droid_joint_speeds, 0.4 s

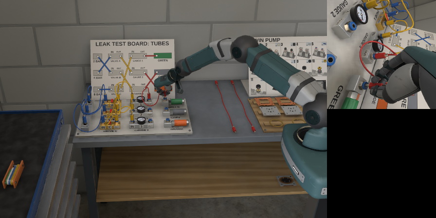R joints 53 65 61 7 -45, 515 -627 882, -17 -48 -86, 95 -32 -1, 5, tips 15 34 124, 24 53 125, 7 56 126. Torso joints 661. Base. Camera 632 1034 1797, -6 -85 -52, -100 7 0

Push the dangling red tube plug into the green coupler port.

[0.01, 0.05, -0.09, 0.04, 0.00, 1.00, 0.000, 0.000, 0.000, 0.002, 0.004, 0.000, -0.002, -0.002, -0.003, 0.000, 0.000, 0.000, 0.000]
